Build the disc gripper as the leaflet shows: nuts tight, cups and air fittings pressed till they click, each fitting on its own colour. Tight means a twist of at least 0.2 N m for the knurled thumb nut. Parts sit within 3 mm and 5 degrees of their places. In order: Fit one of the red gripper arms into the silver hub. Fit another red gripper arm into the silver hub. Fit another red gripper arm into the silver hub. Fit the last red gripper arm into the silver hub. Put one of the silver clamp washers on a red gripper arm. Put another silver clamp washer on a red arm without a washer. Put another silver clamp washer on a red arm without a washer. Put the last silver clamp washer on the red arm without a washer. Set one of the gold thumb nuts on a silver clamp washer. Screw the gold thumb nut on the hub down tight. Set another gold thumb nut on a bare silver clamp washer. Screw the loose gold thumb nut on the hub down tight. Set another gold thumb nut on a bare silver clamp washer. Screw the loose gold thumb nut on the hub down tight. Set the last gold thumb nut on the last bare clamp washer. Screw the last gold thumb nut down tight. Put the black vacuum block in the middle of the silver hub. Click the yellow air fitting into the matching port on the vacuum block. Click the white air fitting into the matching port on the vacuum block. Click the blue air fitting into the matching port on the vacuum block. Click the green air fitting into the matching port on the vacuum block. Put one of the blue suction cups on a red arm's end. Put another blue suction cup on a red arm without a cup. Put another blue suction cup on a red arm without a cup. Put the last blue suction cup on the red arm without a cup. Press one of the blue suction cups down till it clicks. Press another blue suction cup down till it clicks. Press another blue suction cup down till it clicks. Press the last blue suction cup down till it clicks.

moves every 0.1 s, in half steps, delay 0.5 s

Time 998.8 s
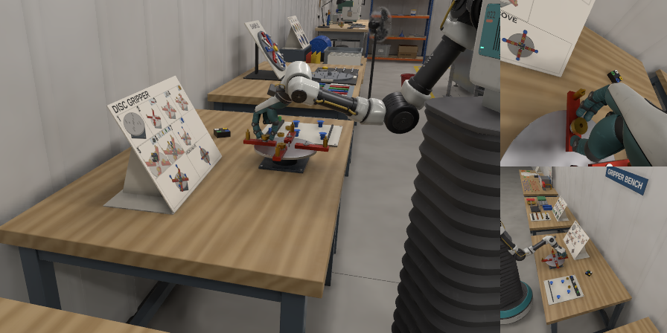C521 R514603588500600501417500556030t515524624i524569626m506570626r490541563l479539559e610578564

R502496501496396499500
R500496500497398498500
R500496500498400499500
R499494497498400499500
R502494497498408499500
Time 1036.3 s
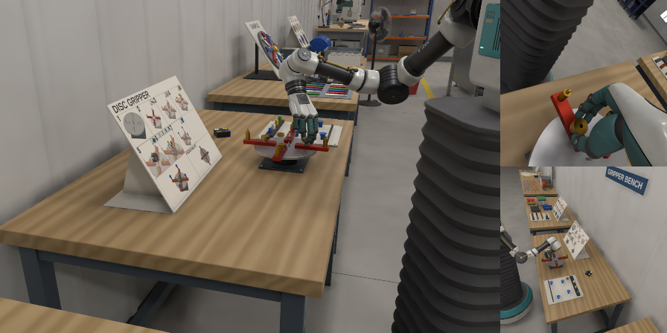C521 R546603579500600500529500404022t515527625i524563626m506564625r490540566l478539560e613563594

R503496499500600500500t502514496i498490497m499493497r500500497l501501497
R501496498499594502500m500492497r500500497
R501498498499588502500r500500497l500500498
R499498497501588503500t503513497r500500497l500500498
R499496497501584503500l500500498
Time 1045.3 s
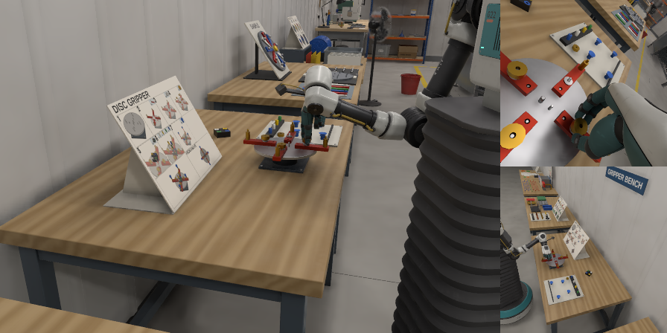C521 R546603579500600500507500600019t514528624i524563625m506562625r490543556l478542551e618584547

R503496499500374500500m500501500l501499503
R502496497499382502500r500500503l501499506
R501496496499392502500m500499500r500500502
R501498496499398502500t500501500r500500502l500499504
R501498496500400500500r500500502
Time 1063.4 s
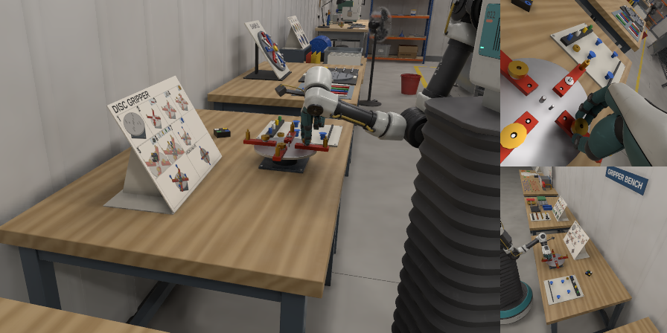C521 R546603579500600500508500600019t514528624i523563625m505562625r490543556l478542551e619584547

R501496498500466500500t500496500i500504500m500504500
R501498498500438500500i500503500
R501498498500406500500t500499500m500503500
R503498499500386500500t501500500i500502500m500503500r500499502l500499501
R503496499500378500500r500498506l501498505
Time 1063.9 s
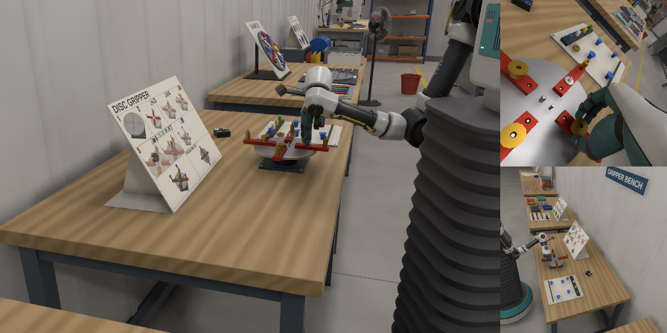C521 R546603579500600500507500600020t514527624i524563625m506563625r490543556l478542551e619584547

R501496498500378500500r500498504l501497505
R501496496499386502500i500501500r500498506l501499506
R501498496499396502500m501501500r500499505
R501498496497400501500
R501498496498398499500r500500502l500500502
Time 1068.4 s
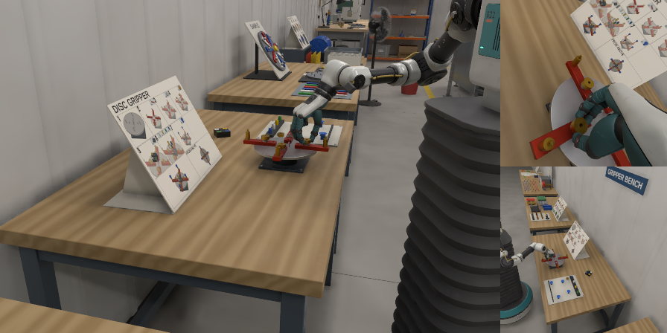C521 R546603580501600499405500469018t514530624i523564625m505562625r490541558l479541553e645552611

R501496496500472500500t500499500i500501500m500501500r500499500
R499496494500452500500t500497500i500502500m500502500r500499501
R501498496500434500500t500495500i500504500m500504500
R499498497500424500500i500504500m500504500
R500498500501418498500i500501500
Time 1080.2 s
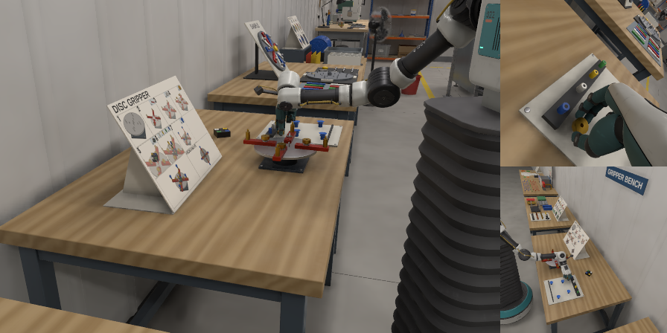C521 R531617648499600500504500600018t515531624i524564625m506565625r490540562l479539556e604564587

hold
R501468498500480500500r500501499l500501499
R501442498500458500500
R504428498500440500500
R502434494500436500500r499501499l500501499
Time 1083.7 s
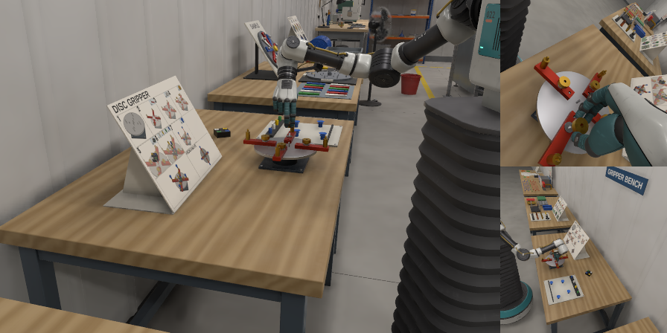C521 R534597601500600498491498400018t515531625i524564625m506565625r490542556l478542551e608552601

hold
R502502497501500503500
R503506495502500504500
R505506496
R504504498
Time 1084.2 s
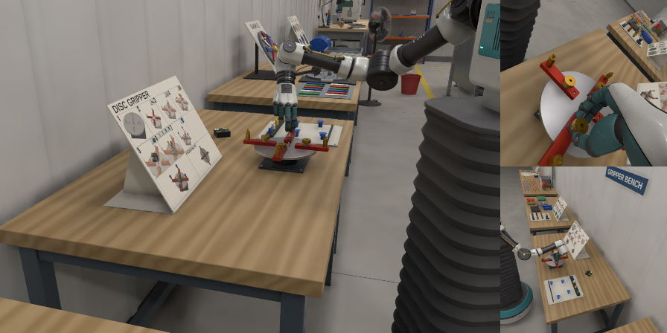C521 R534599600501600498496498400018t515531625i524564625m506565625r490542556l478542551e606553600

R501504498
R501506498
R501504498
R502502497
R501500498
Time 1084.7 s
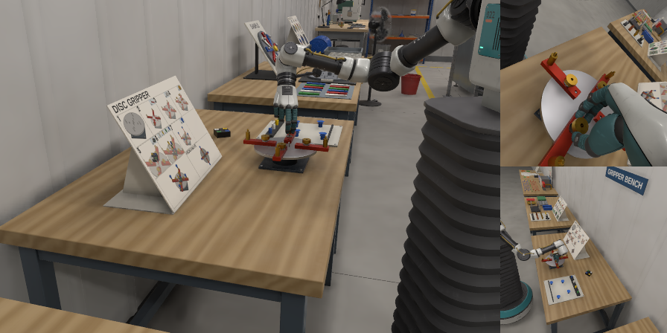C521 R535601600499600499496499400018t515531625i524564625m506565625r490542556l478542551e607554600

hold
hold
R501500498501524498500t501513496i499493498m500492497r500501500
R501500498503550499500t501514496
R503500499503578499500
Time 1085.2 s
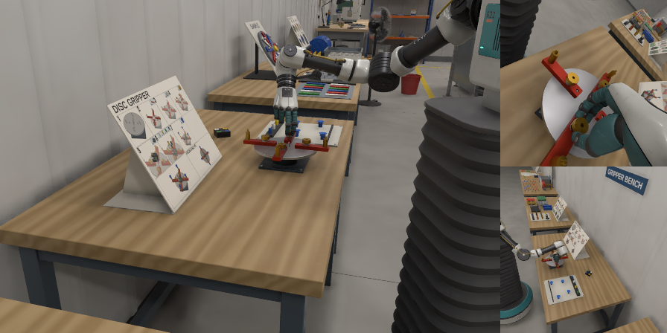C521 R534602600499600499495499400018t515531625i524564625m506565625r490542556l478542551e607554599

R504500501502596501500i498493498
R504500498500598500500
R504500498500590500500m500491497
R502500497499582502500
R502500497501580503500
R502500497500578500500
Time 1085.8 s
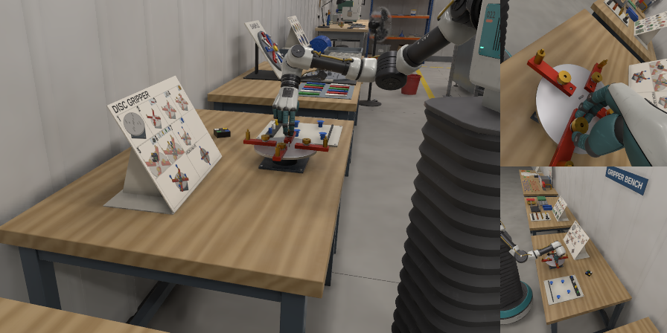C521 R534602600500600501468501405018t515531624i524564625m506565625r490543556l478542551e616553605

R502500497500578500500
R502500497500584500500
R502500497502594501500
R501500496500604500500
R501500496500614500500
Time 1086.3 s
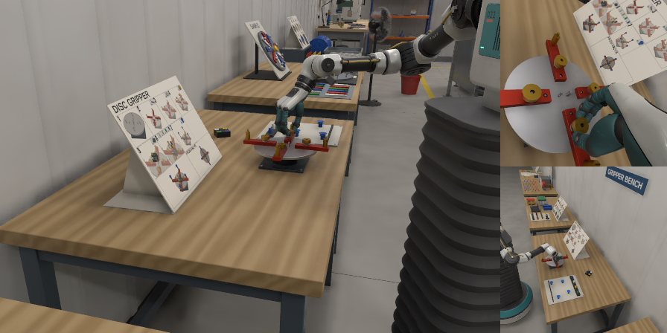C521 R535602600500600501412501453018t515531624i523564625m507565625r490543556l478542551e635545615

R501500496501620498500
R501500496501622498500
R501500496501624498500
R501500496501622498500
R501500496501620498500
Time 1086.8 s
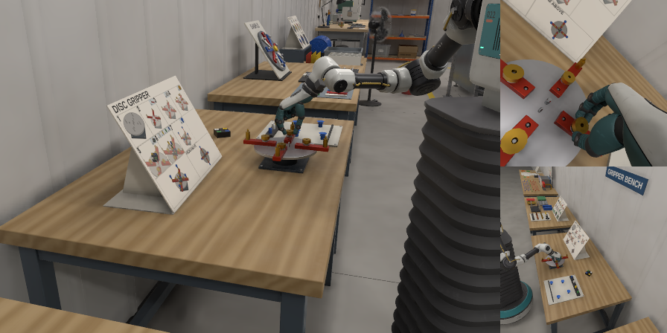C521 R535602599500600500403500524018t515531624i523564625m507565625r490543556l478542551e638562603

R501500496501610498500
R501500496501590498500
R502498497501552498500
hold
hold
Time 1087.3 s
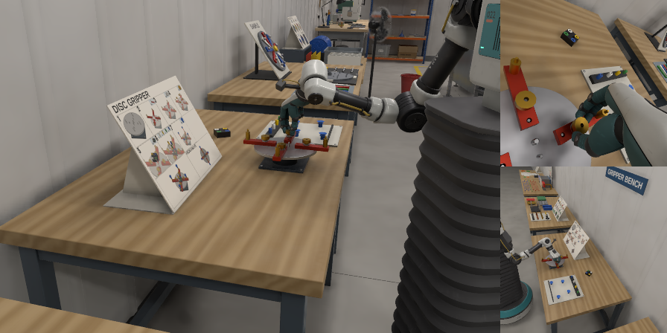C521 R534603599500600499470501595018t515531625i523564625m507565625r490543556l478542551e619579570

R504498498498498499500t502512497m499492497
R503496499498492499500t501506499i500497500m500496499
R504496501500474500500t499500500i500501500m500501500
R503496499500450500500t499498500i500503500m500503500
R503498499500416500500t499496500i500505500m500505500
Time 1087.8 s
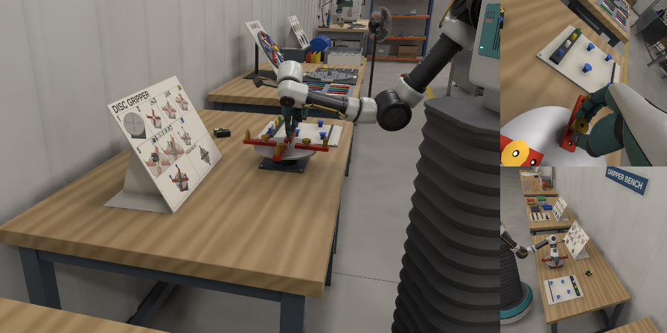C521 R534603599500600500529500596018t515531624i523564625m507565625r490543556l478542551e604575562

R503498499500390500500t499494499i500505500m500505500r500498502l500499501
R504496501502376501500i500502500m500502500r500499504l501498505
R503494499501372503500t500497500r500497505l501497505
R501494498499368502500t501500500r500499506l501498505
R501496496500370500500l500500503
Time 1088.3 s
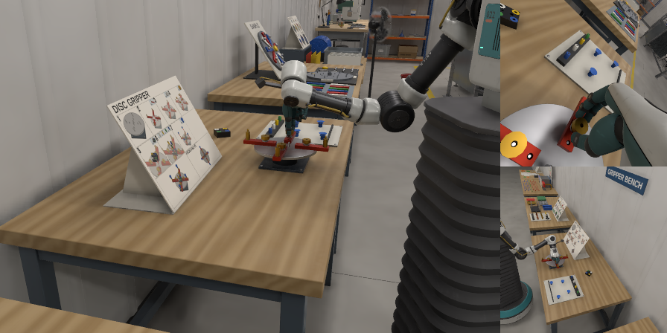C521 R534602599500600499513500599022t515529625i524565625m507566625r490543556l478542551e607577563

R499496494500376500500r500501503l500500503
R500496493497386501500r500500502
R499494494497398501500r500500502
R499494497497410501500
R498494499497420501500
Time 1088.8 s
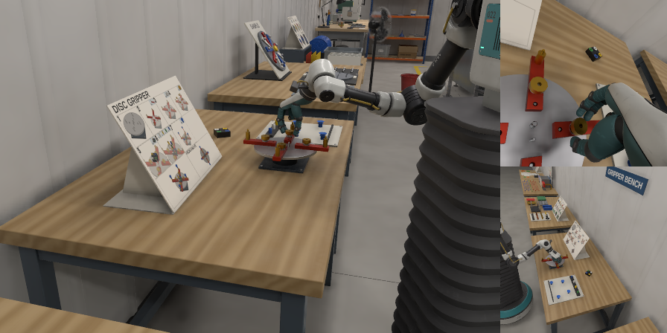C521 R535603600501600500423500564031t515523624i524569625m507570625r490540562l479539556e631574586

R497494501497422501500
R497496501499420502500
R498496499499418502500
R499496497500412500500
R499494497500404500500
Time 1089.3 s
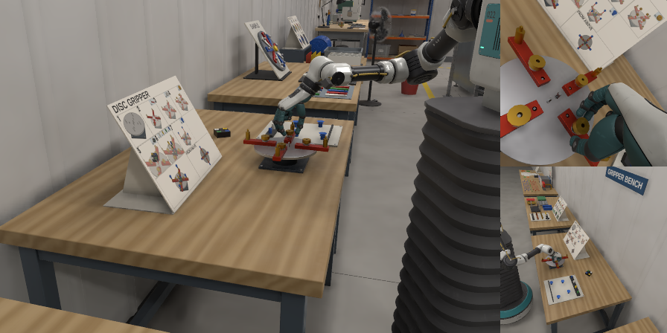C521 R535603599501600501403502477030t515524624i524569625m507570625r490540566l478539559e637550613

R501496496500394500500
R501496496501394498500
R502496497501400498500
R502496497499434497500
R504496498499470497500
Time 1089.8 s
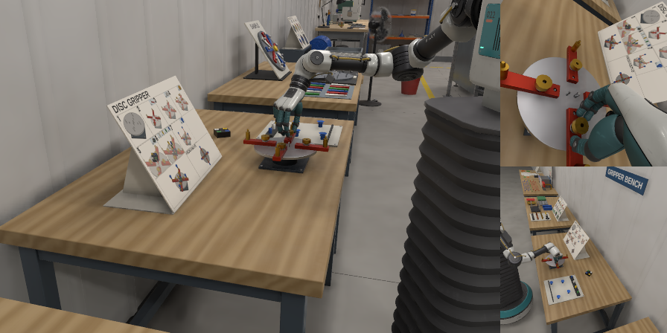C521 R534603600500600501439501420030t515524624i524569625m507570625r490540566l478539559e626550611

hold
R504496501503500499500
hold
hold
Rt500505500i500495500m500495500
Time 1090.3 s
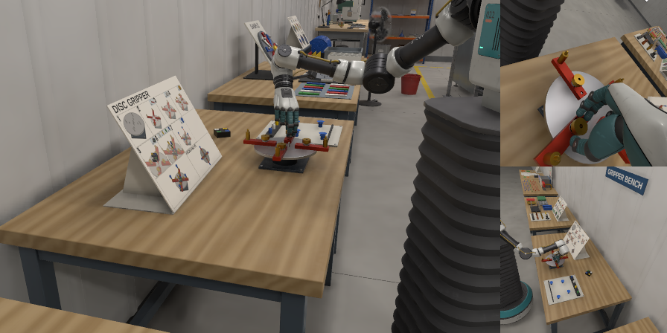C521 R534602599499600499515499401030t515524624i524569625m507570625r490540566l478539559e601555595

R501496498
Ri500495500m500495500
R501494498501502498500t500499500i500495500m500495500
R502494497501504498500i500499500m500495500
R502496497502510501500m500494500
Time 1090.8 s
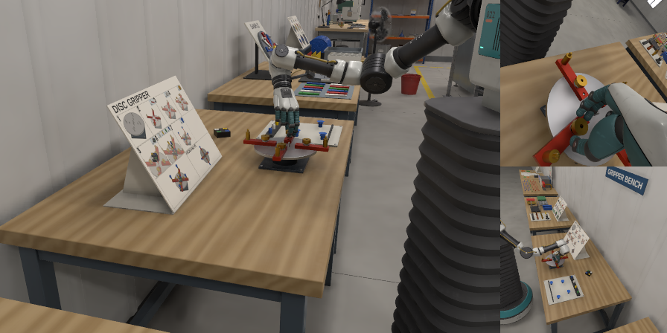C521 R534603599500600500518500402030t515524624i524569625m507570625r490540566l478539559e600555594

R503498499502526501500t500504499i500497499m500498499
R504498501500548500500t500509498i499494499m499497498r500500498l501500499
R504496501500578500500t501513497i499493498m499496497r500500497l501500497
R504496501500602500500t502514497i499492498m499494497
R503496499499606502500t503513497m500493497r500500497l501500497
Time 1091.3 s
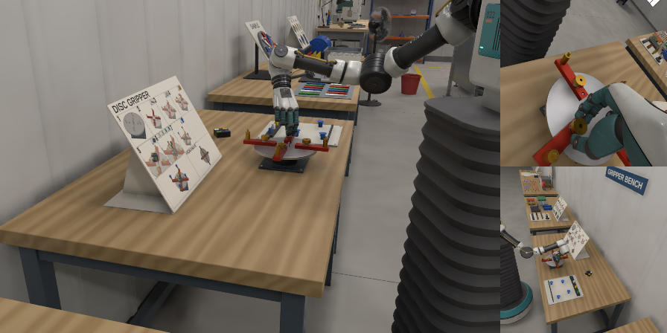C521 R534602599500600500516500401022t515526624i524564626m507563626r490540566l478539559e599554593

R503496499499598502500r500500497
R502496497499590502500i498491497l500501498
R502496497502588501500r500500497l500500498
R503496495501584503500
R503496495499582502500r500501497l500501498
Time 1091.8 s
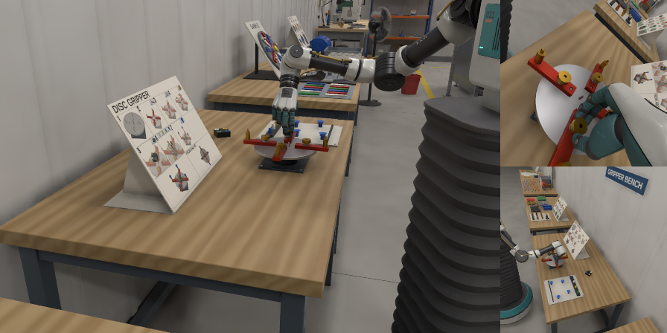C521 R534603600501600501468502405018t514529624i524563626m506562625r490540563l479539557e615554604

R502496494499584502500
R501496496500588500500
R501496496502594501500t505513496r500501498l500501499
R501496496502606501500
R501496496502620501500
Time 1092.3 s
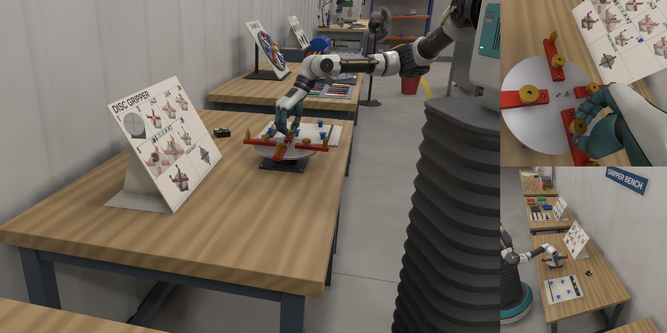C521 R534603600501600501411502455018t514529624i524563626m506562625r490540559l479539554e634547614

R501496496500628500500r499502499
R499496494500630500500
R499496494501630498500
R499496494501630498500
R499496494501620498500m500495498
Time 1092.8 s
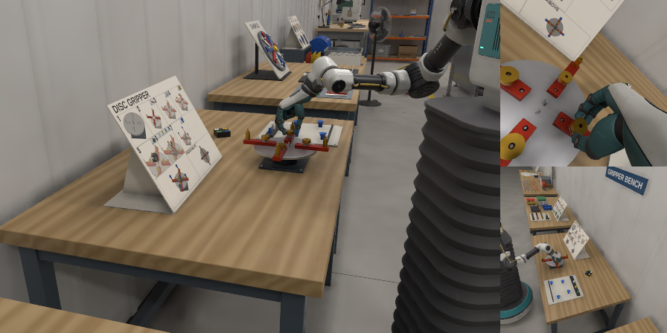C521 R534603600501600499404501529018t514529624i524563625m506561625r490542556l478541551e637563601

R498494496503606499500
R498494496503568499500
R498494496501530498500
hold
hold
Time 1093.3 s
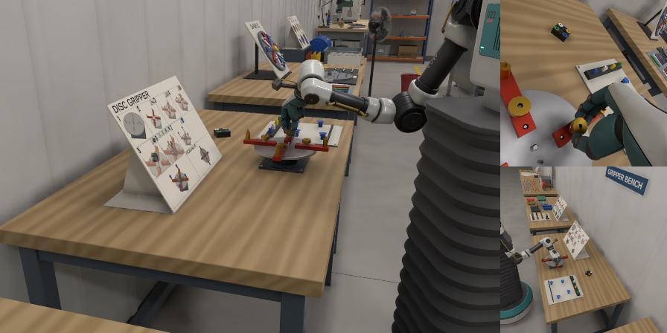C521 R535603600500600498480502598018t515529624i524562625m506561625r490543556l478541551e616579569

R498494496500496500500t503510498i499493498m500495498
R498494496500490500500t501504499i500497499m500498499
R498494496500472500500t500499500i500501500m500501500
R497496498499450502500t500497500i500503500m500503500
R498496499499418502500t500495500i500504500m500505500
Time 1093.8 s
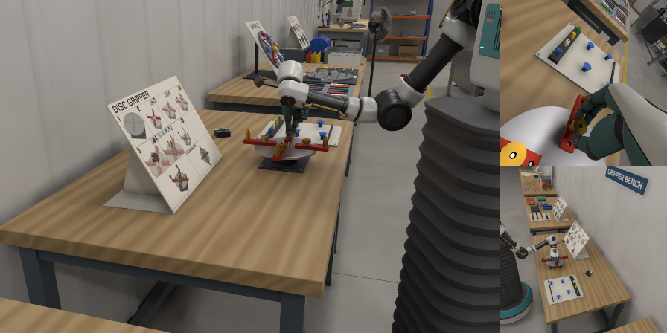C521 R535603600500600499530501596018t514529624i524563625m506561625r490543556l478541551e604575563

R501496498500390500500
R503496499502376501500t500499500
R504496498502372501500i500502500m500503500r500498504l500499502
R502496497499370502500m500502500r500499503l501498505
R501496496499372502500r500498507l500499504
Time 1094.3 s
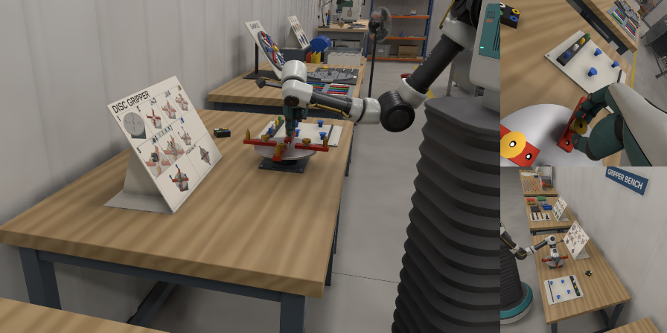C521 R534603600500600499512501599022t514527624i524565626m507564626r490543556l478541551e608577564

R501496496497380501500r500500504
R501498496498390499500r500500503l500500502
R499496497497400501500r500500502
R498496499499410502500t501499501r500500502l501500502
R500496500499416502500r500500502
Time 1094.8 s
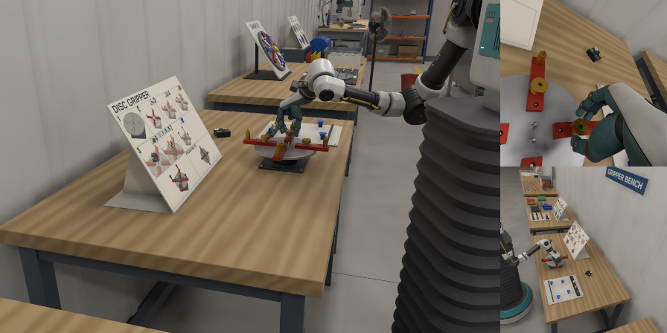C521 R534603600501600500423501564029t514525624i524569626m507569625r490542559l478540553e631574586

R500496500498420499500t501500500l500500502
R499496502498420499500r500499501
R498496499498418499500l500499501
R499498497500414500500r500499501
R501496498500404500500
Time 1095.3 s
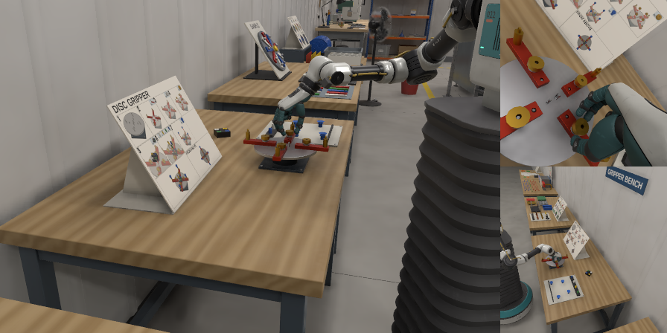C521 R534603599501600501403501477030t514524624i524569626m507569625r490541564l478540557e637550612

R501496498500394500500l501500500
R499496497498394499500
R501496496501400498500
R502496497501434498500
hold
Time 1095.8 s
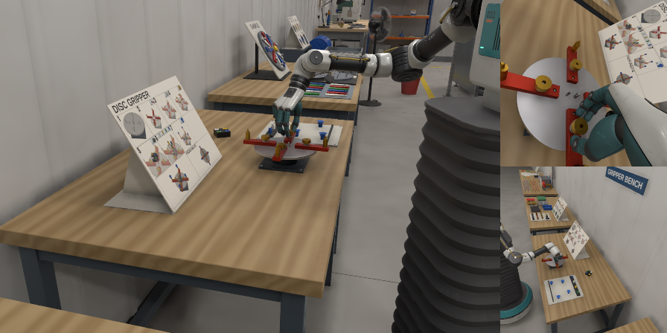C521 R534603600501600501440501420029t515524624i524569626m507569625r490540566l478539559e625550610

hold
hold
hold
hold
R501496496t500504500i500494500m500495500
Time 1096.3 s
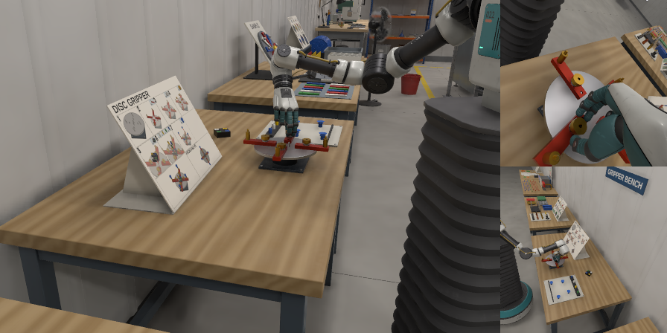C521 R534602599499600500515500401030t515524624i524569626m507569625r490540566l479539559e600555594

hold
Rt500504500i500494500m500495500
R504496498t500499500i499494500m500494500
R504496498500504500500i499499500
R504496498500510500500t500503499i499497499m500499499
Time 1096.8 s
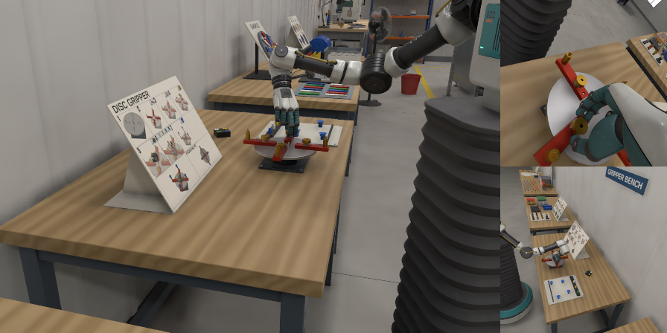C521 R534603600500600500517500402030t515524624i524569626m507569625r490540566l479539559e599554593

R503498499500528500500t501510498i499496498m500498498r500500499l500500499
R503498499500548500500t501515497i499493498m499496498r500500497l500500497
R503496499500576500500t501512497l501500497
R503496499500600500500t501512497i499493498m500494498r500500497
R503496499500606500500t502512496i499491497r500500497l501501498
